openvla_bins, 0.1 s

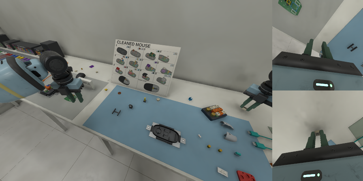R 599 90 527, -2 72 69, 57 57 -59, 17. L -304 48 500, 0 74 68, 100 -1 0, 30. Base. Head 0 43. Camera 457, 0 -73 -68

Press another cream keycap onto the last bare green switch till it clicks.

118 120 118 128 116 117 36 128 128 128 128 128 128 70 128 128 128 128 128
